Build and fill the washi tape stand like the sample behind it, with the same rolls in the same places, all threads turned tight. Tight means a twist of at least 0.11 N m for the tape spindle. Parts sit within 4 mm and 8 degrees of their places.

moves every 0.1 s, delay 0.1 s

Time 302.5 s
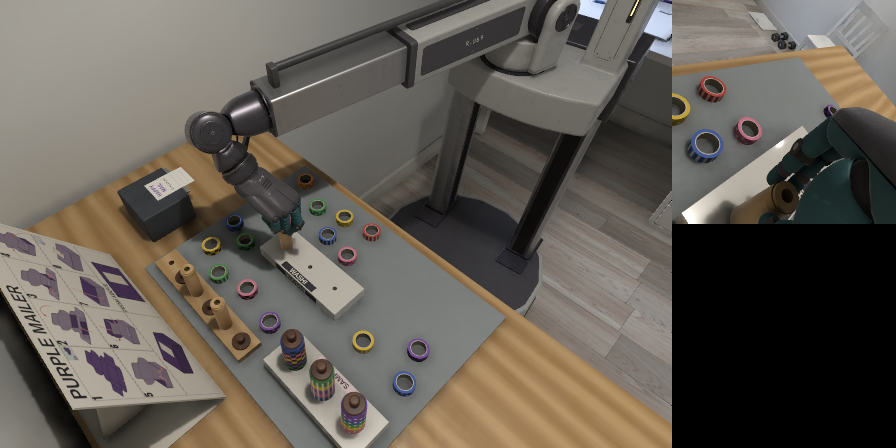C551 R470676392500600501586500449020t515530622i524565623m506565623r492531578l482532570e464625414

R500500501499561501500i499495498m500493497r500499496l502499496
R500500500500561501500t501510497i499495499r500499496l501499496
R500500500500561501500m500492498r500499496
R500500500500561501500t501510497r500499496l501499496
R500500501500561502500r500499496l501500496
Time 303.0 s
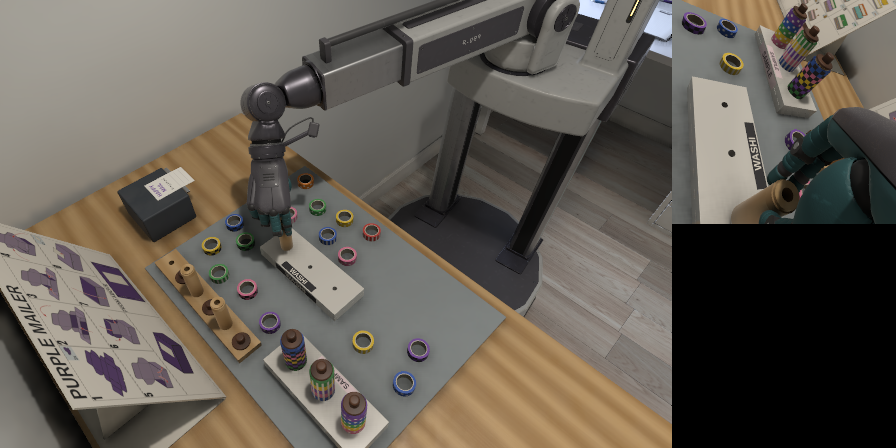C551 R471676392501600501495501400019t515531622i524564623m506565623r492530572l483530563e486625432

R500500501500559502500m500492497r500499496
R500499500500558502500i499494499r500499496l500500498
R500499500500558501500r500499496l500500498
R500500500501558501500
R500500500501559502500r500500496l500501499
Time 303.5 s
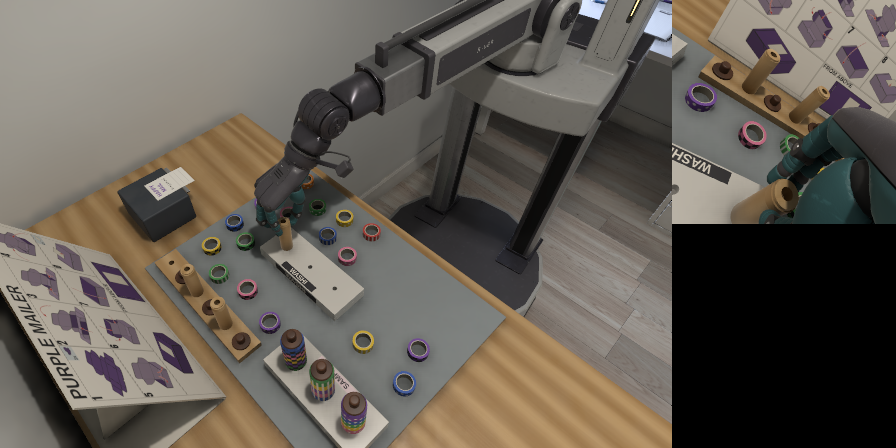C551 R471676392502600500411502455018t515531622i524565623m507565623r492528567l483530558e510625426

R500499500502560502500
R499499500502560501500
R499499500501561501500
R499499500501561501500
R499499500502561500500
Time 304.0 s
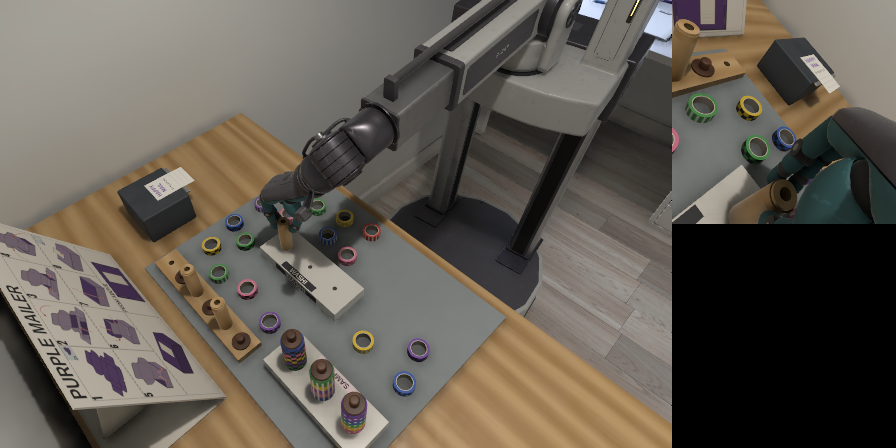C551 R471676392500600499418501557018t515531622i524565623m507563623r492528565l483531557e513625401

R499499500502561499500
R499499500501560499500
R499499500501541500500
R499499500502518499500
hold
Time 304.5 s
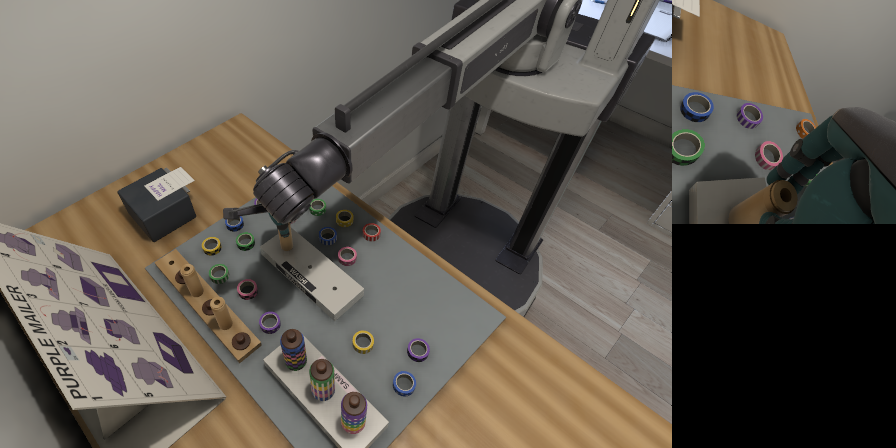C551 R471676392499600500494500600018t514530622i524564623m507563623r492528565l483531557e494625383

hold
R499499501500500500500
hold
Rt501507498i500497499m499497498
R499499500500498500500t500501500i500499500m500499500r500500499
R499499500500495500500t500499500i500501500m500501500r500500499
R500499500500489500500r499500500
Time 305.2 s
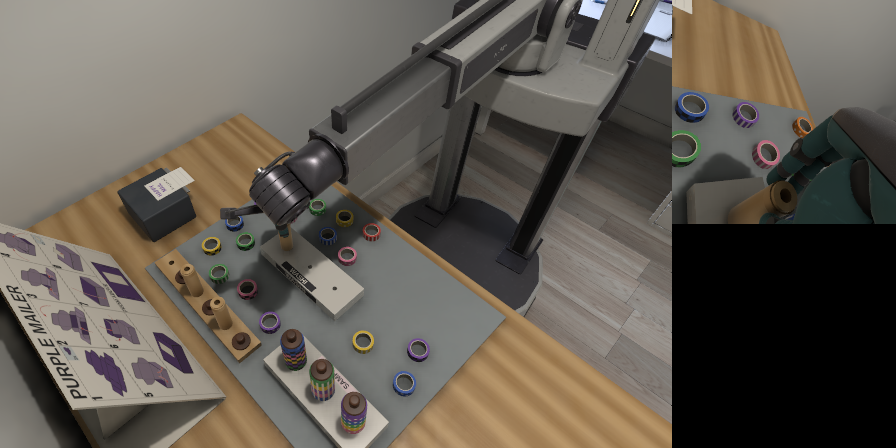C551 R471676392500600500494500600019t514529622i524564623m506563622r492528565l483531557e492625383

R500500500500478500500i500501500m500501500r499500500
R500500500500461500500t500499500i500502500m500501500r500500499
R500500500500447500500t500498500i500503500m500503500r500500499
R500500501500441500500i500502500
R500500501499440500500r500500501l500500501
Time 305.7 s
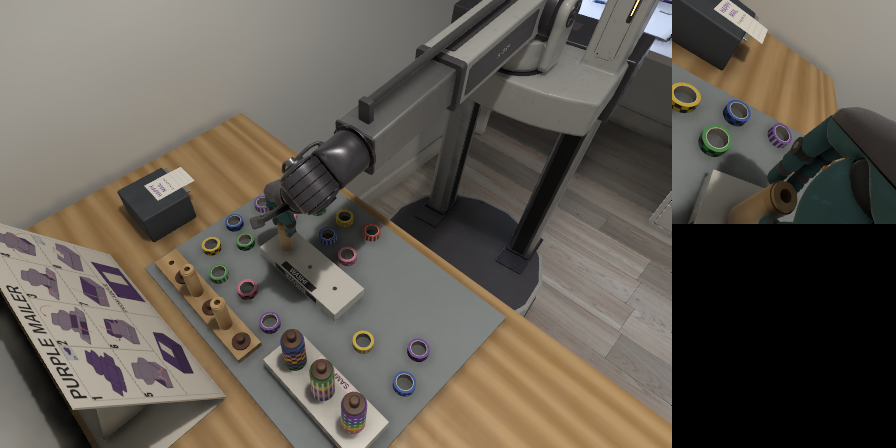C551 R471676392501600500445500583024t514527622i524567623m506566623r492528565l483531557e505625390

R500500501499440500500t501500500m500501500r500501505l500500506
R500500501499440500500i500501500m500501500r500501506l500500505
R500500500499440500500l500501509
R499500500499441500500r500501503l500501505
R499500501498441500500r500501503l500500503
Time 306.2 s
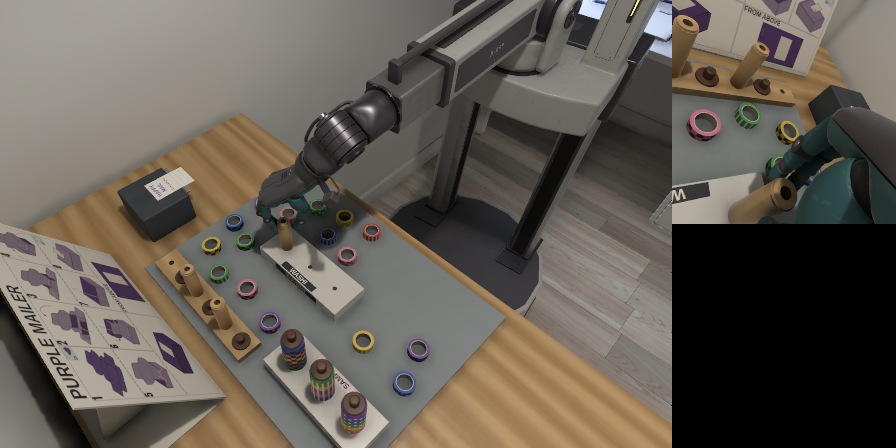C551 R471676392502600501400502491027t514527622i524568623m506568623r492529571l483531563e515625415

R498500501498442500500r499501503l500501502
R498500500498442499500r499501503l500501502
R498500500498441499500r499501503l500501502
R498499499498439499500l500501502
R498499499499439499500r500500501l500500502
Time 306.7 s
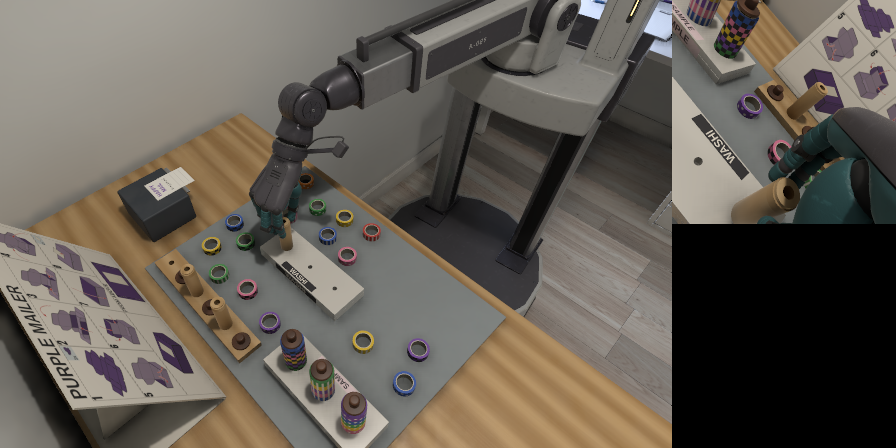C551 R471676392500600502458502409027t515527622i524569623m506568623r491531576l482532567e500625432

R499500499499440498500
R499500499499440498500l500500502
R499499499500440498500
R499499499500439498500l500500502
R499500499500440498500
